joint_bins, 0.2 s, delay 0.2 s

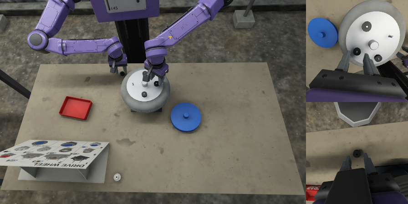R joints 65 41 88 128 -84 -105 -57, 326 -81 44, 1 0 -100, 4 100 0, 40. L joints 111 33 68 98 -46 -93 -135, 503 108 199, 0 0 -100, -69 -73 0, 40. Torso joints 730. Base. Camera 968 67 957, -42 1 -91, 11 99 -3

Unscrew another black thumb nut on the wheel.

143 145 135 136 150 123 139 108 123 127 126 127 121 134 126 109 128 128 128 128
